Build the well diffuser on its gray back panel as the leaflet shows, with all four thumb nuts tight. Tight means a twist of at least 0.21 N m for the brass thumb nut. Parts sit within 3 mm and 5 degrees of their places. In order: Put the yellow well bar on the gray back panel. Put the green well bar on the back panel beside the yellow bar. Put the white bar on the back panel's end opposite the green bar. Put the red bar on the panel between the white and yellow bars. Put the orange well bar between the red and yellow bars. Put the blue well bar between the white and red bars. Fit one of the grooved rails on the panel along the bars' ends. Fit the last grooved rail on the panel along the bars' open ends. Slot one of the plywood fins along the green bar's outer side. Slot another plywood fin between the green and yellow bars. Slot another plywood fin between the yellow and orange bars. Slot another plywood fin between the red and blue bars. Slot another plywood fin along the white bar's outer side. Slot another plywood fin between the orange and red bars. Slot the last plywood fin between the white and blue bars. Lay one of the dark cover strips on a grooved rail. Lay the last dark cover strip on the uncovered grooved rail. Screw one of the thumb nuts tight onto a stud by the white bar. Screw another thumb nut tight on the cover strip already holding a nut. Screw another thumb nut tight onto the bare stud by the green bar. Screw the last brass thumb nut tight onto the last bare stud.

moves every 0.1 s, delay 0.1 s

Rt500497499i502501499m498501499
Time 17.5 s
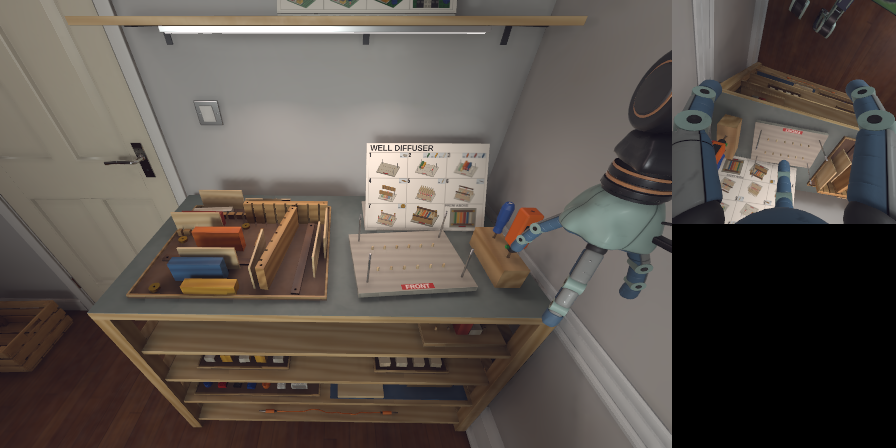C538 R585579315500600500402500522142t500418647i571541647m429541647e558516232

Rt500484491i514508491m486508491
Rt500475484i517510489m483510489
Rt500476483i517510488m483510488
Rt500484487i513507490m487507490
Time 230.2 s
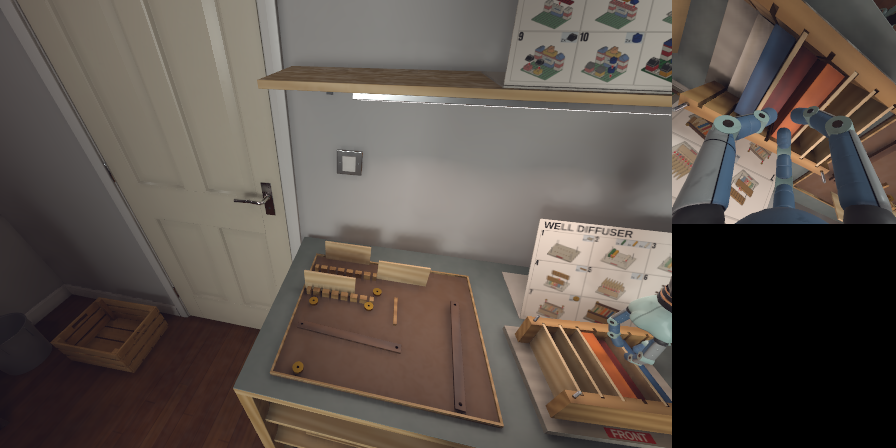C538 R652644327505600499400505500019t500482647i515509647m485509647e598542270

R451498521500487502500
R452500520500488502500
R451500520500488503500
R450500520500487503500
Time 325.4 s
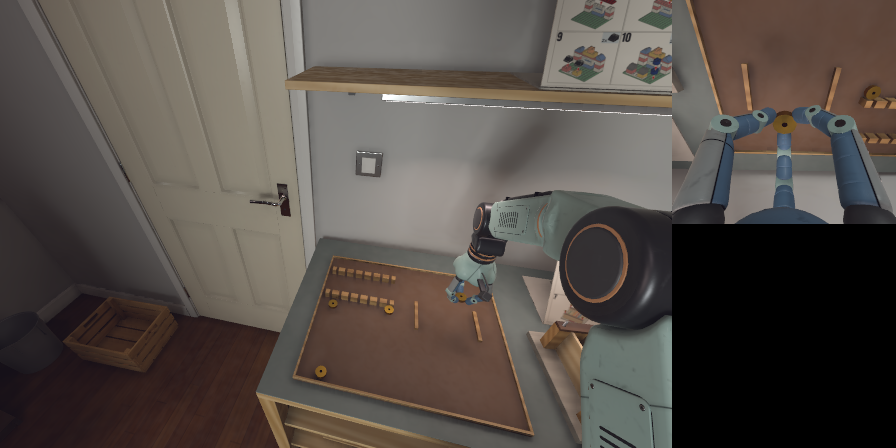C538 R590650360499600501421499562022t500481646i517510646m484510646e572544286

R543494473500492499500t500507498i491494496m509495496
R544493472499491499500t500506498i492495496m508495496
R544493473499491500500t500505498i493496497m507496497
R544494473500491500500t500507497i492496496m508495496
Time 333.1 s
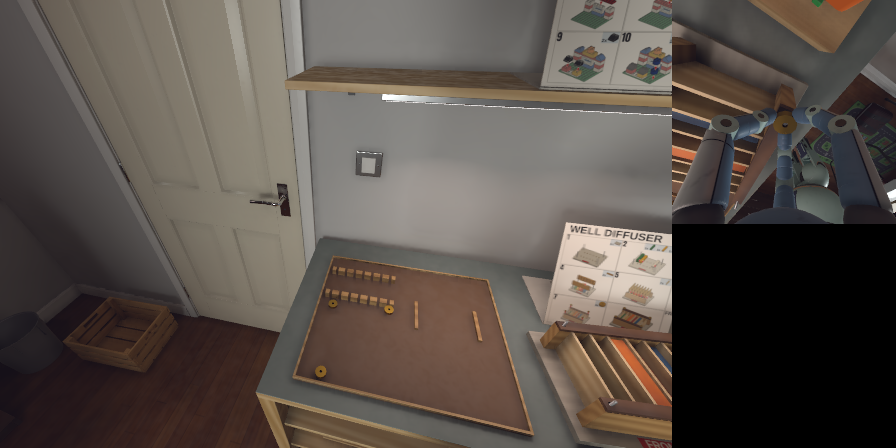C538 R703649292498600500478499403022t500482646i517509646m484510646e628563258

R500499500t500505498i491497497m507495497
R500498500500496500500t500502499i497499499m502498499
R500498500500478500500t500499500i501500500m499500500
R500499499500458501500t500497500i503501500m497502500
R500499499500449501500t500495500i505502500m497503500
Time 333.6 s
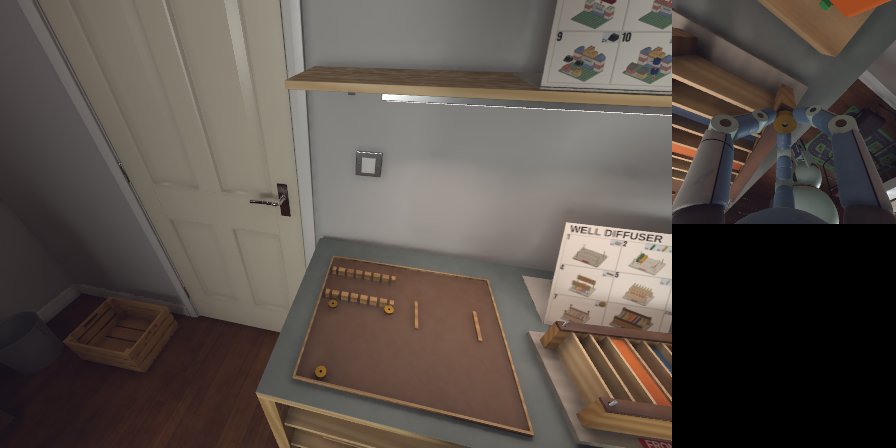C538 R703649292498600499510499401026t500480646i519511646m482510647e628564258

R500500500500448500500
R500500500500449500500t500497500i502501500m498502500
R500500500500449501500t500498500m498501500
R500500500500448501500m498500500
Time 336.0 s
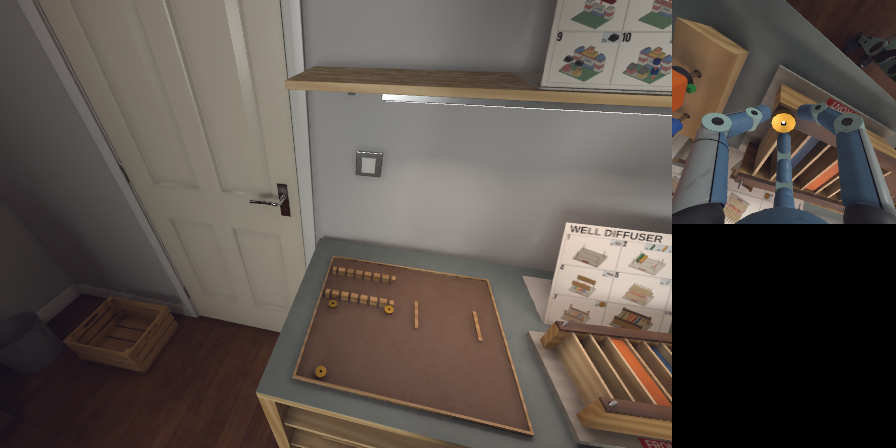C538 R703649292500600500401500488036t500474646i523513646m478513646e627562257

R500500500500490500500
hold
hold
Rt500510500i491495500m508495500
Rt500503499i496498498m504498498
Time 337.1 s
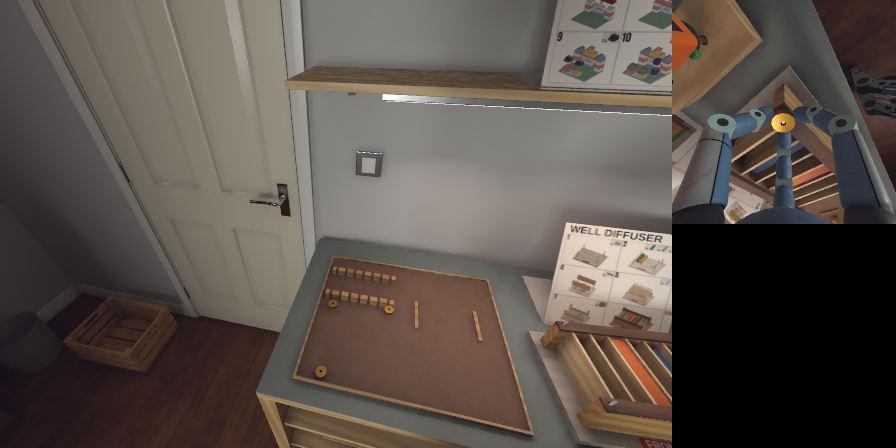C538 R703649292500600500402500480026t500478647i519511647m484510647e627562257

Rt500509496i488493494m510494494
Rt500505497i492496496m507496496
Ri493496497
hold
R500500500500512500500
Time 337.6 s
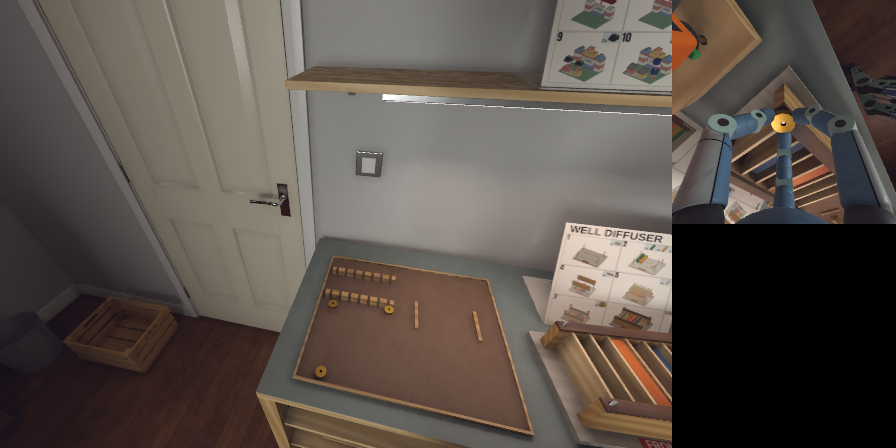C538 R703649292500600500402500480022t500480646i516510646m484509646e627562257

R500500500500533500500
R500500500500547500500m507495497
R501500500500551499500t500506498i492496496m507495496
R500500499499551499500t500507498i491495496m508494496
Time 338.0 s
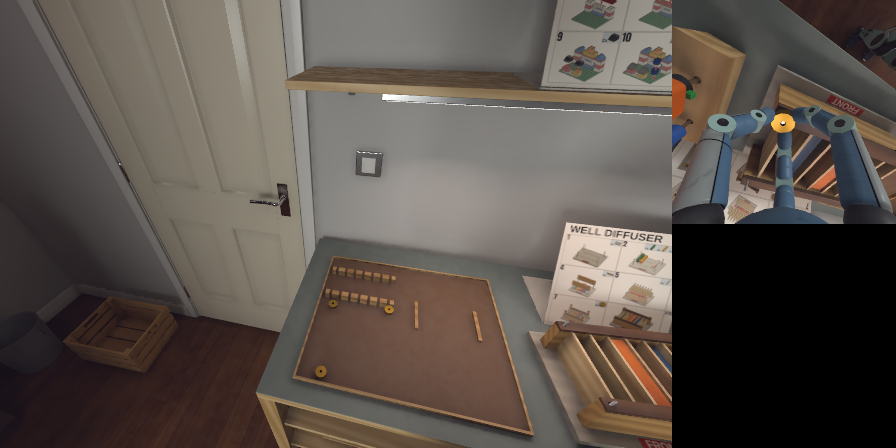C538 R703649292500600500408500540022t500480646i517509646m485510646e627562257

R500500499499552500500i490495495m509493495
R500500499500552500500t500507497
R500500499500551499500
R500500499500551499500
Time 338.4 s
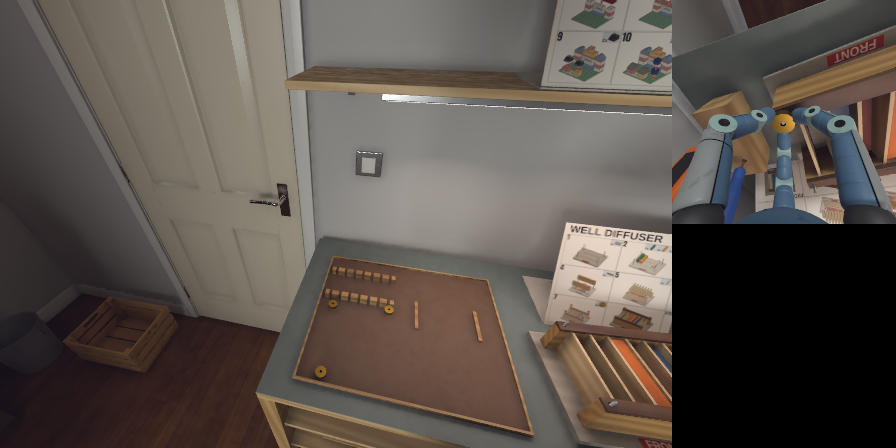C538 R703649292500600499474502597022t500480646i516510646m484510646e627562258

R500500499500551500500
R500500499500552500500
R499500499500552500500
R499500499500552500500
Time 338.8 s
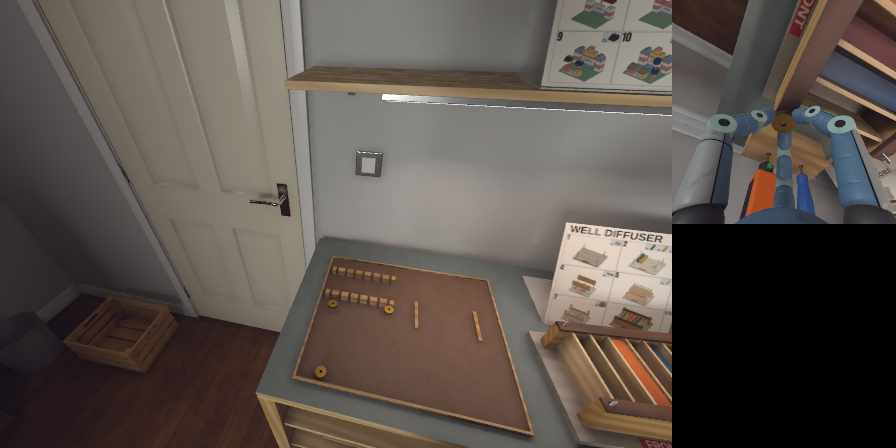C538 R703649292500600498550502586022t500481646i516510646m484510646e627563258

R499500499500552500500
R499500499499552499500
R499500499499552499500
R499500500500551500500
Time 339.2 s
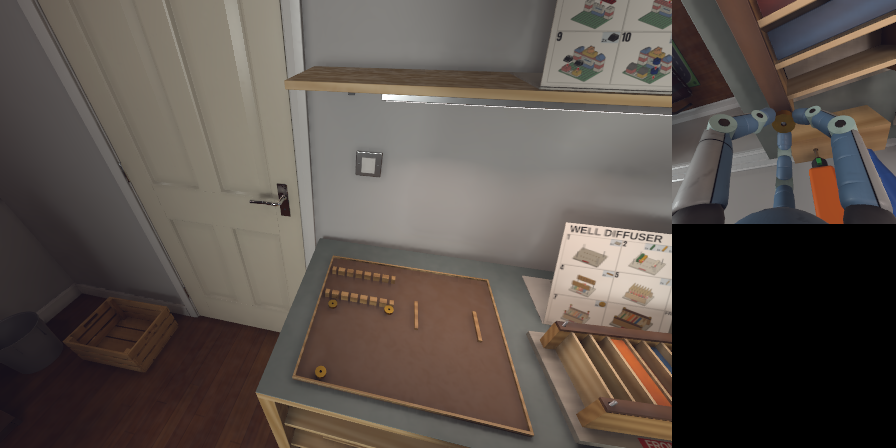C538 R704649292499600498597501524022t500481646i516510646m484510646e628563258

R499500500500552500500
R499500500500551499500
R499500500500551499500
R499500500500552500500
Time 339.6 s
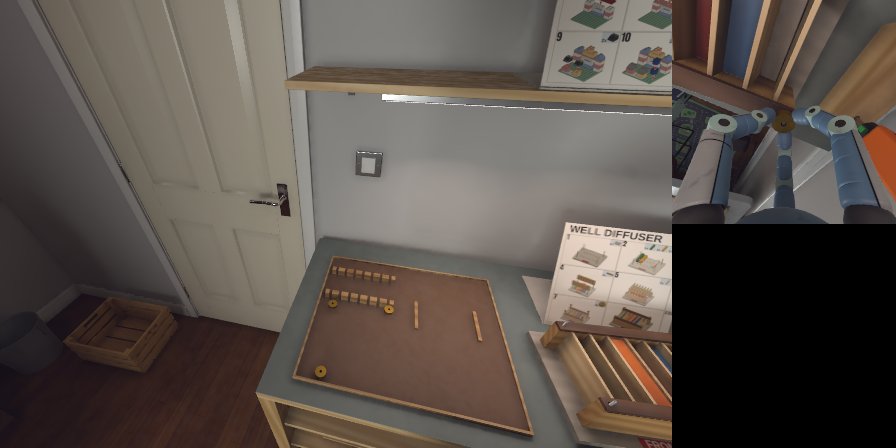C538 R704649292499600498586500448022t500481646i516510646m484510646e628564258

R499500500500552500500
R499500500500551499500
R499500500500551499500
R499500501500552500500
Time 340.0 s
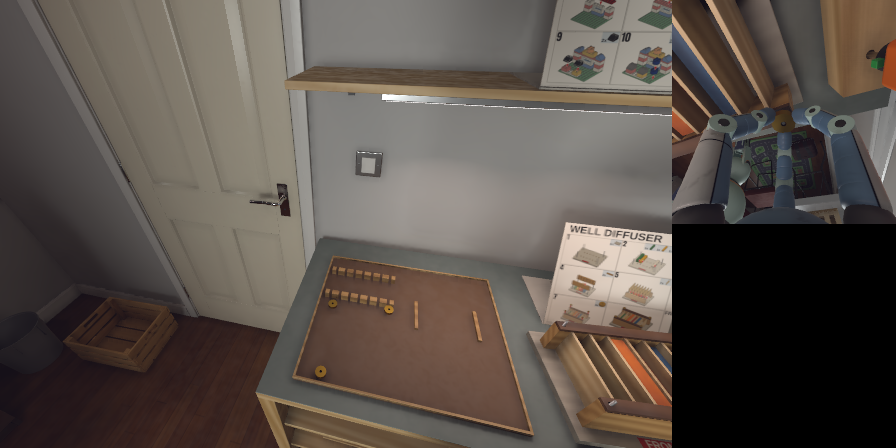C538 R703649292498600499524500403022t500481646i516510646m485510646e628563258

R499500501500552500500
R500500501500540499500
R500500501500519499500
hold
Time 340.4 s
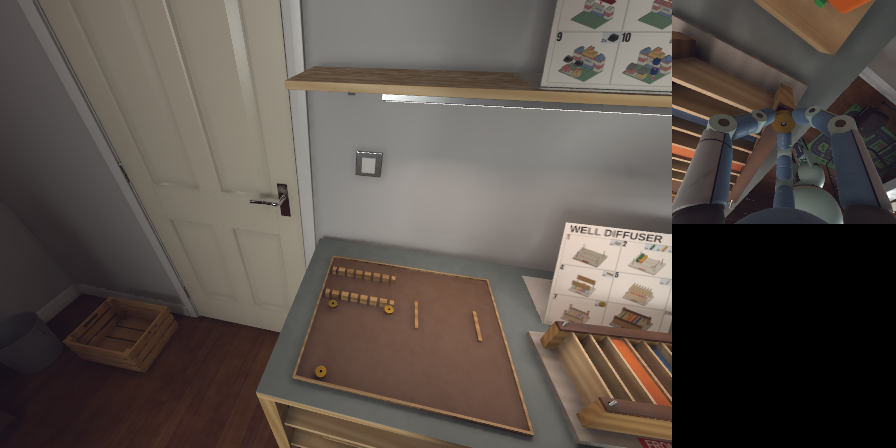C538 R703649292499600500477499403022t500481646i516510646m485510646e628563257

hold
R500499501t500505499i492495497m506494497
R500497501500496500500t500502499i497498499m502498499
R500497501500478501500t500499500i501500500m499501500
R500498500500459501500t500497500i503501500m497502500
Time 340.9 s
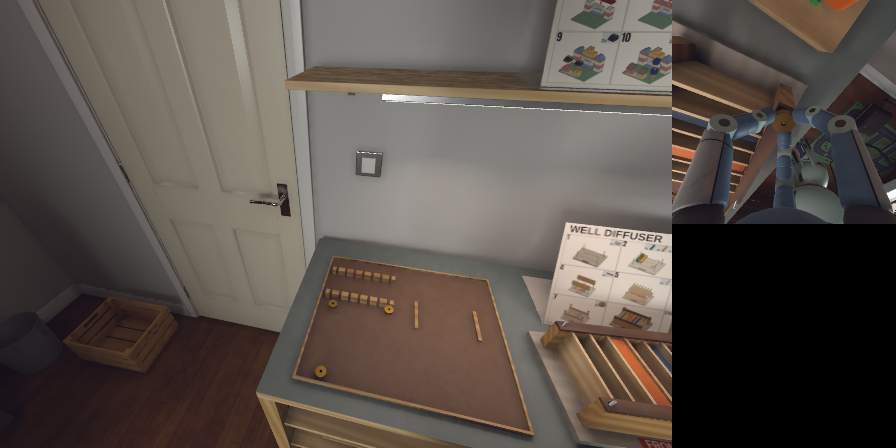C538 R703649292498600500484499401023t500480646i517511646m484510646e628563257

R500499500500450500500t500496500i503501500
R500500500500448500500
R500500500500448501500i502501500m497502500
R500500500500448501500t500498500i502501500m497501500
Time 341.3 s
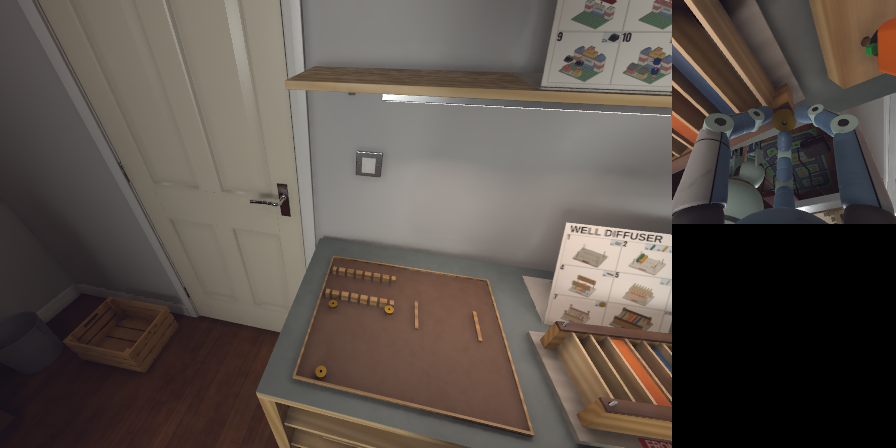C538 R703649292499600499556500417030t500476646i520512646m481512646e628563258

R500500500500448501500i502501500m497501500
R500500500500448501500i502501500
R500501500500449501500
R500501500500449501500
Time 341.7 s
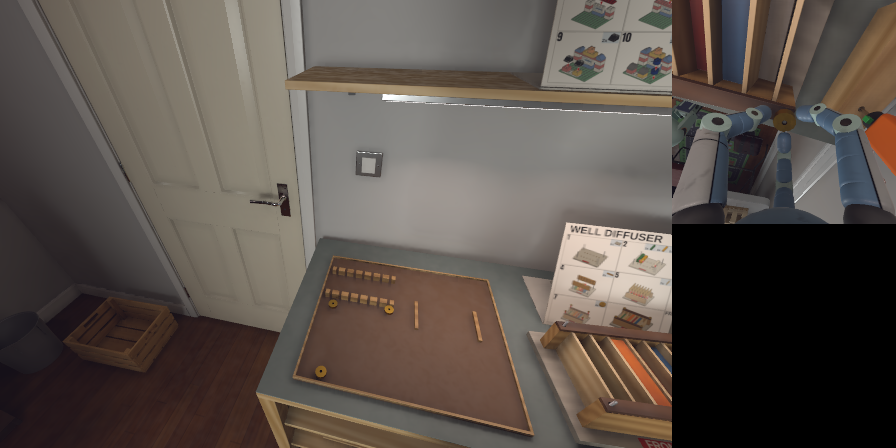C538 R703648292499600498598501482035t500475646i522513646m478513646e628563258

R500500500501449501500m499500500
R500499500501449501500
R500500500500448500500
R500500500500448500500
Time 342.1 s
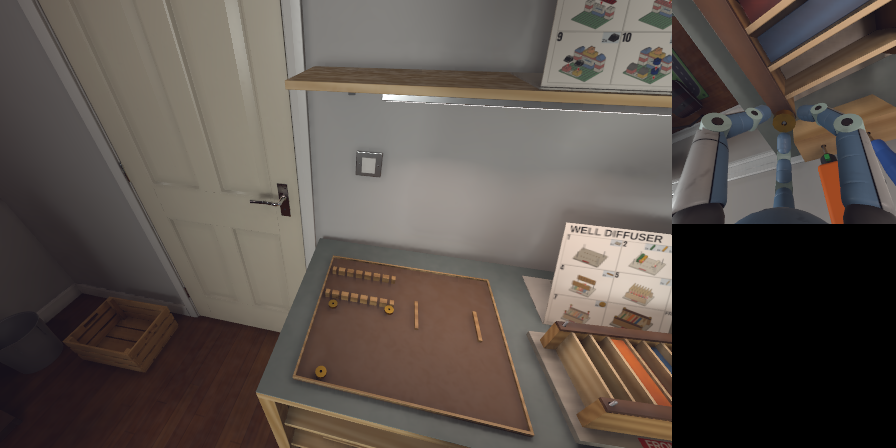C538 R703649292499600498583502556035t500475646i522513646m478513646e628563258

R500500500500448501500
R500500500500448501500
R500500500500448501500
R500500500500448500500
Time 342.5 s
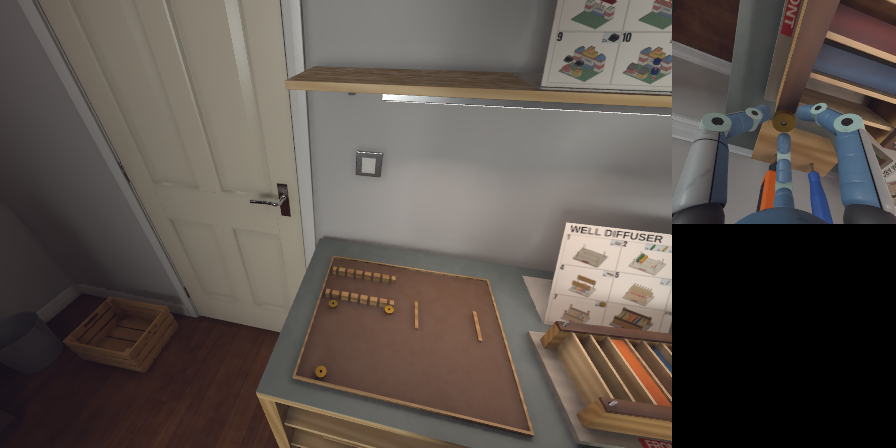C538 R703649292500600498507502600036t500475646i522513646m478513646e627563258

R500500500500448500500
R499500500500449501500
R500500500500449501500
R500500500500449501500
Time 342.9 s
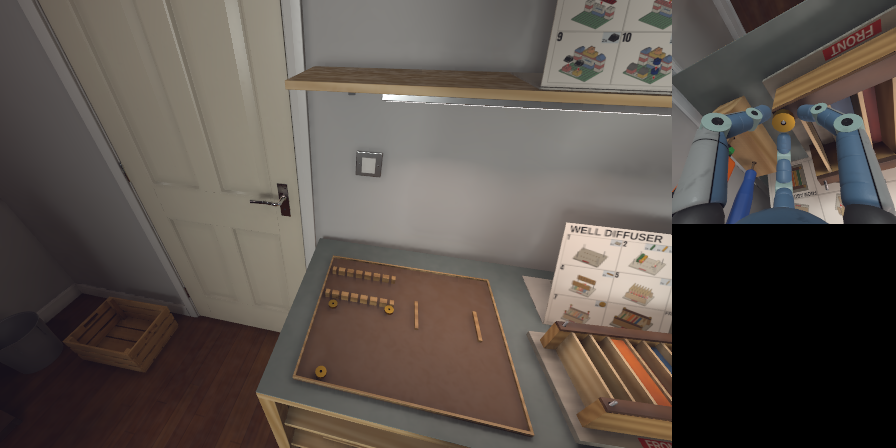C538 R703649292500600499434501575036t500475646i522513646m478513646e627562258

R500500500500449501500
R500500500501449500500
R500500499501448500500
R500500499500451501500
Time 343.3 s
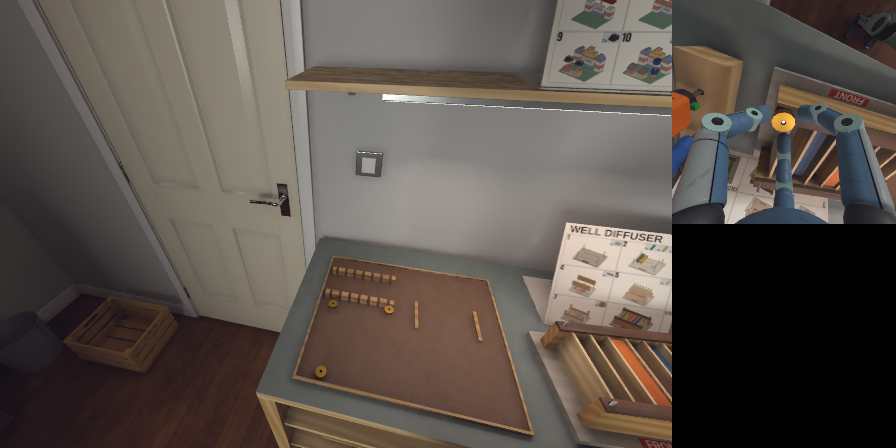C538 R703649292500600500400500506036t500475646i522513646m478513646e627562257

R500500500500471500500
R500500501500490500500
hold
hold
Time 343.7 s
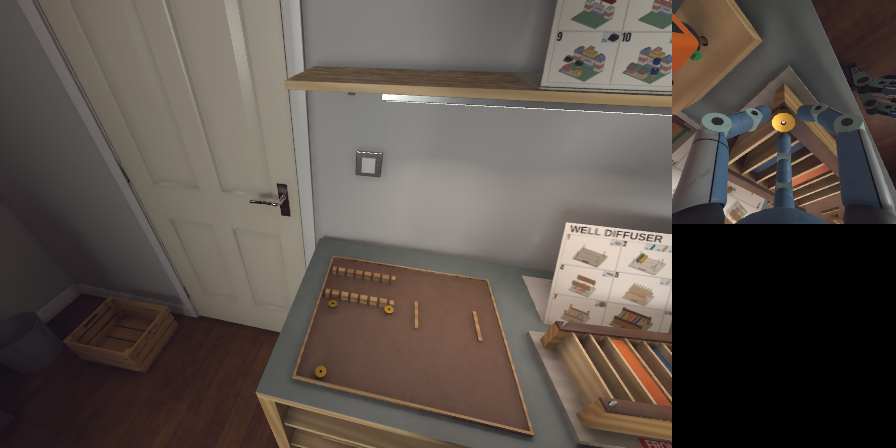C538 R703649292499600500402499479036t500475646i522513646m478513646e628562257

R500501499t500505500i495497500m504498500
R501502499t500501500i498499500m501499500
Rt500504499i494496498m506497498
R500500500500504500500t500504500i496497500m504498500
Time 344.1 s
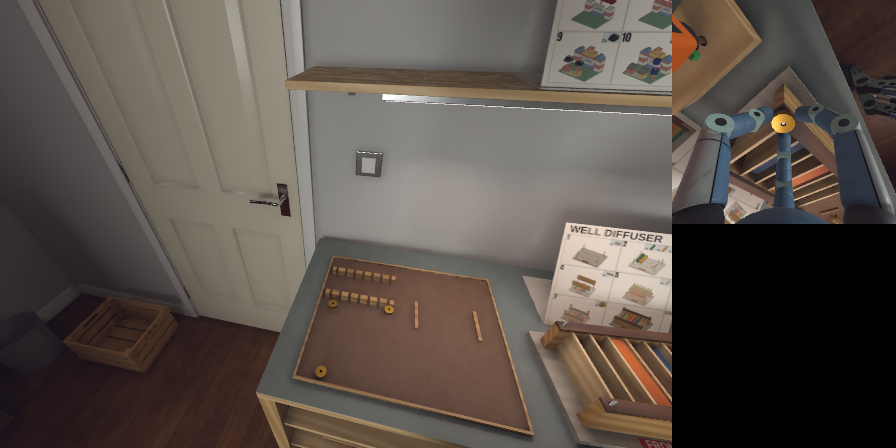C538 R704649292499600500402499480030t500477646i519511646m480511646e628563257

R499500500500522499500t500503501
R500500500500541499500t500500501i498499501
R500500500500550500500t500500499i498500499
R500501500500552500500t500504498i494497497m505496497
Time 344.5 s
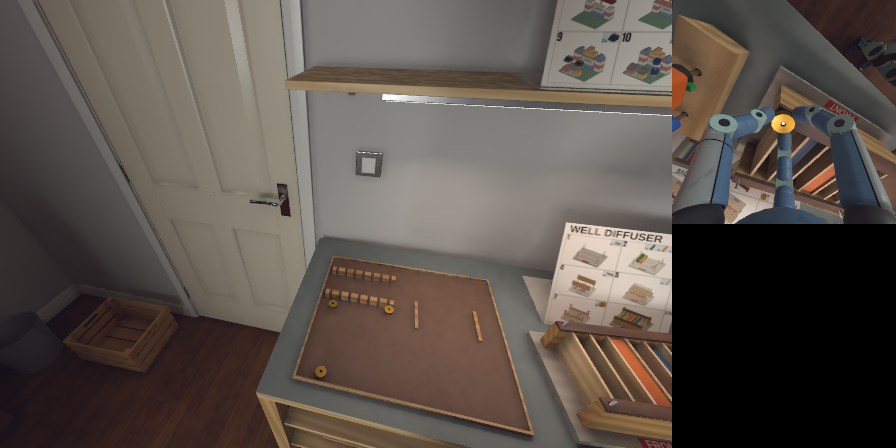C538 R703649292500600500405500532025t500479647i517509647m482512647e627562257

R500501500499551499500t500508497i491495495m509493495
R500500500499552499500
R500500501500551500500i491497496
R500500500500551500500
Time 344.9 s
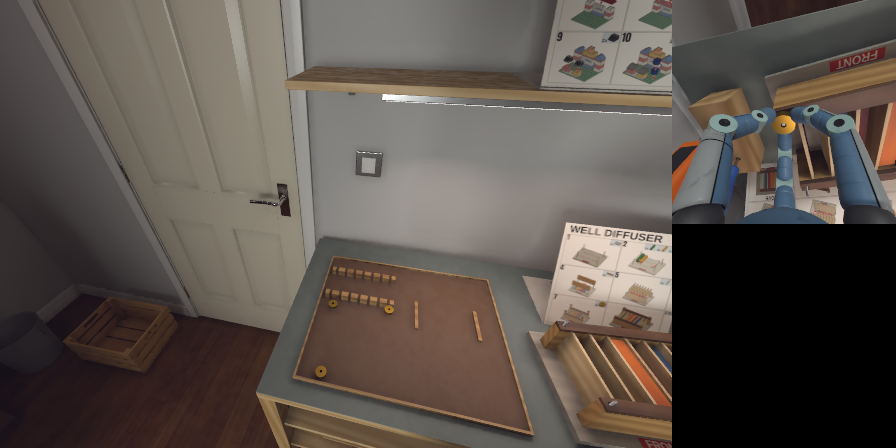C538 R703649292500600499465501594022t500481646i516507646m484511646e627562258

R501499500500552499500
R501500500500552499500i490498496
R500500500500552499500
R501500500500552499500
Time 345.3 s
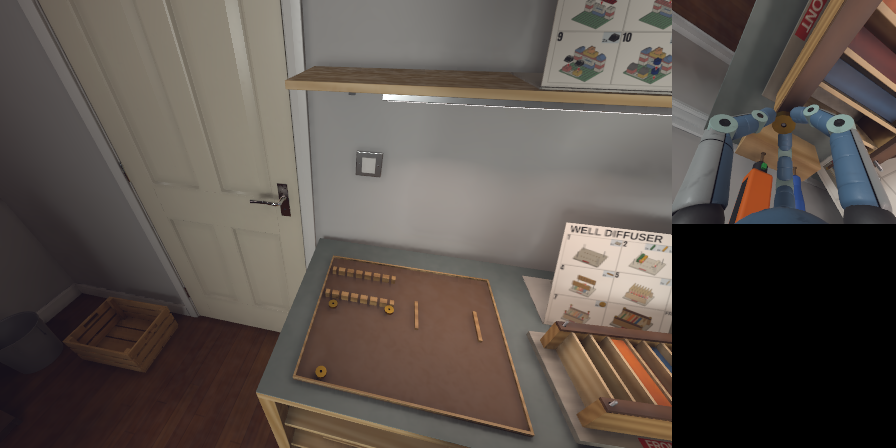C538 R703649292500600498533502595022t500481646i516508646m484511646e627563258

R501500500500552500500
R500500499500551500500
R501500499500551499500
R500500499500552499500
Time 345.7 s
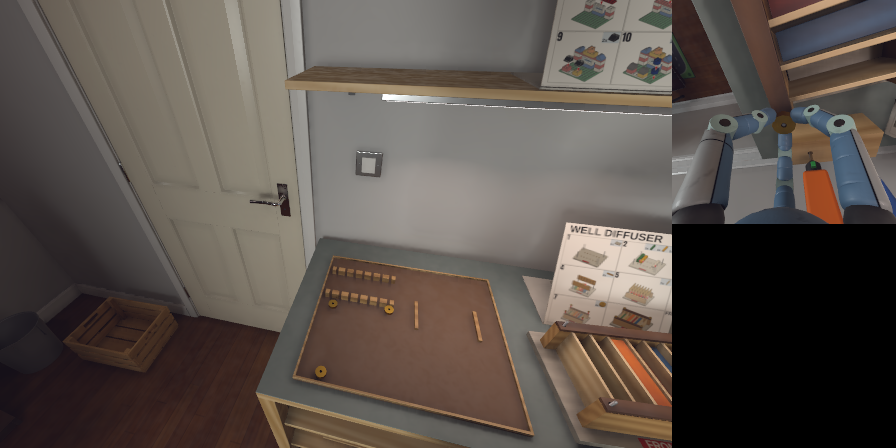C538 R703649292499600498590502543022t500481646i516508646m484511646e628563258

R500500499500552499500
R500500499500552500500i490499496m508493495
R500500499500551500500
R500500498499551499500
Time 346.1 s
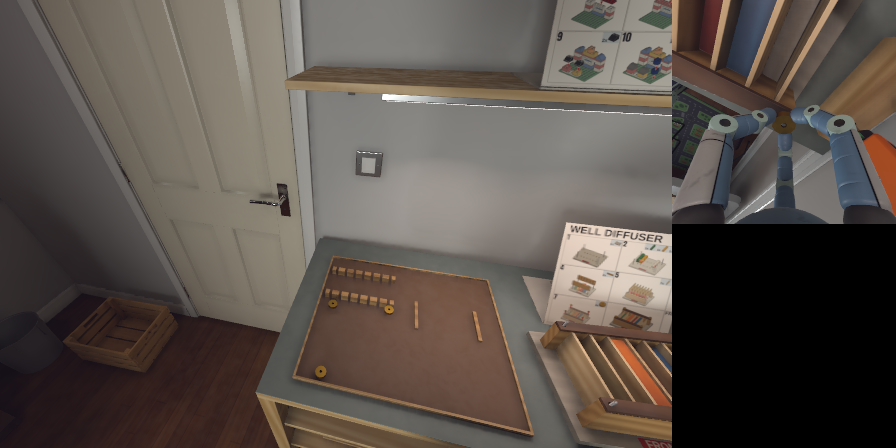C538 R703649292498600499594501466022t500481646i516508646m484511646e628564258

R500500498499552499500
R499500499500552500500
R499500499500552500500
R499500499499552499500
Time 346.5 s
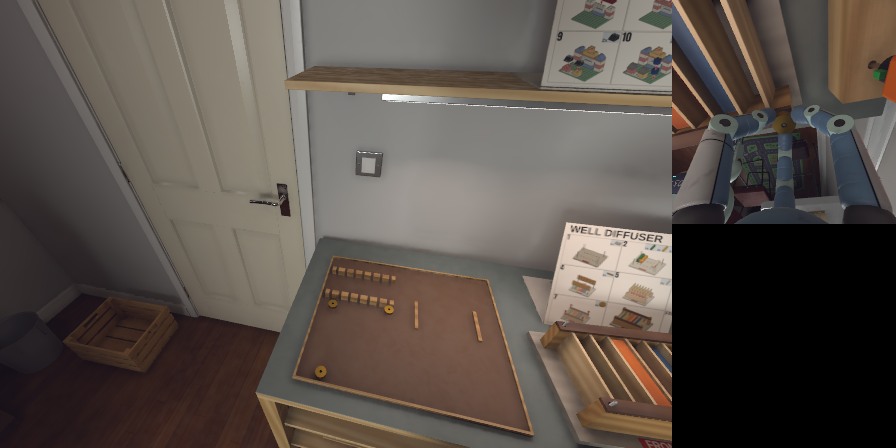C538 R703650292498600499533500405022t500481646i516508646m484511646e628564258

R499500499499552499500
R499500499500548500500i489500496
R499500499500529500500
R499500499500510500500
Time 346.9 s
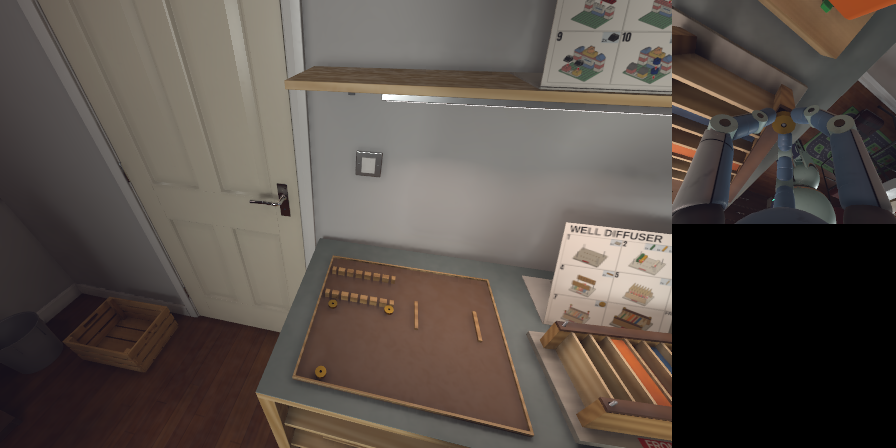C538 R704650292498600500477499403022t500481646i516509646m483511646e628564257

hold
hold
R498498500t500503499i495500498m504497498
R498497500499496500500t500501500i500499500m501500500
R498497500500478500500t500498500i502501500m498501500
